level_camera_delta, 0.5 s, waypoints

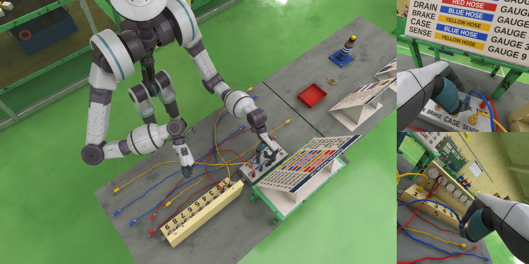R -69 1433 541, -8 92 -39, 39 -33 -86, 0, tips 16 46 153, 24 74 156, 9 56 78. L 348 1476 623, -26 77 -58, -93 -4 36, 14, tips 21 -34 153, 23 -82 155, 9 -54 93. Base. Camera 1580, 0 88 48, 100 0 0

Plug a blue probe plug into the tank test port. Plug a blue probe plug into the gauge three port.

R520490505515523464500t506512497i501486495m500499500 L499501500500500500501t500501499i500500500m500499499 B499500500
